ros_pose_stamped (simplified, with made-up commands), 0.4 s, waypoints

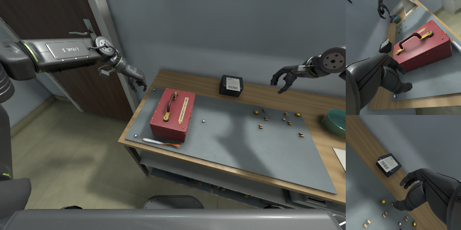R 535 -432 973, -2 0 -100, 100 -6 -2, 40, tips 12 13 104, 20 65 105, 5 66 105, -8 34 55, -18 33 50. L 575 152 925, 0 0 -100, -9 100 0, 15, tips 13 -20 104, 13 -59 105, 6 -36 62, -8 -34 55, -18 -33 50. Base. Head 0 52. Camera 129 -1 1306, 61 0 -79, 0 -100 0
right_pose: {position: {x: 0.5347, y: -0.4320, z: 0.9725}, orientation: {x: -0.729, y: -0.685, z: 0.005, w: 0.006}}
right_gripper: {position: 0.0396}
right_thumb: {thumb_x: 0.0123, thumb_y: 0.0132, thumb_z: 0.1045}
right_index: {index_x: 0.0201, index_y: 0.0650, index_z: 0.1049}
right_middle: {middle_x: 0.0054, middle_y: 0.0657, middle_z: 0.1051}
right_ring: {ring_x: -0.0085, ring_y: 0.0339, ring_z: 0.0553}
right_little: {little_x: -0.0180, little_y: 0.0329, little_z: 0.0500}
left_pose: {position: {x: 0.5746, y: 0.1517, z: 0.9247}, orientation: {x: 0.044, y: -0.999, z: 0.000, w: 0.001}}
left_gripper: {position: 0.0149}
left_thumb: {thumb_x: 0.0130, thumb_y: -0.0200, thumb_z: 0.1044}
left_index: {index_x: 0.0130, index_y: -0.0588, index_z: 0.1053}
left_middle: {middle_x: 0.0057, middle_y: -0.0363, middle_z: 0.0618}
left_ring: {ring_x: -0.0084, ring_y: -0.0340, ring_z: 0.0553}
left_little: {little_x: -0.0181, little_y: -0.0331, little_z: 0.0496}
base: {forward: 0.0000, left: 0.0000, turn_left: 0.000}
head: {pan: -0.001, tilt: 0.907}

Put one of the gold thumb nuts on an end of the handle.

right_pose: {position: {x: 0.5394, y: -0.5824, z: 0.8977}, orientation: {x: -0.862, y: -0.506, z: 0.002, w: -0.003}}
right_gripper: {position: 0.0399}
right_thumb: {thumb_x: 0.0124, thumb_y: 0.0126, thumb_z: 0.1046}
right_index: {index_x: 0.0202, index_y: 0.0652, index_z: 0.1049}
right_middle: {middle_x: 0.0054, middle_y: 0.0659, middle_z: 0.1051}
right_little: {little_x: -0.0173, little_y: 0.0329, little_z: 0.0497}
left_gripper: {position: 0.0152}
left_thumb: {thumb_x: 0.0131, thumb_y: -0.0203, thumb_z: 0.1044}
left_index: {index_x: 0.0131, index_y: -0.0595, index_z: 0.1053}
left_middle: {middle_x: 0.0056, middle_y: -0.0364, middle_z: 0.0618}
left_ring: {ring_x: -0.0085, ring_y: -0.0340, ring_z: 0.0545}
left_little: {little_x: -0.0179, little_y: -0.0332, little_z: 0.0497}
base: {forward: 0.0001, left: 0.0001, turn_left: 0.000}
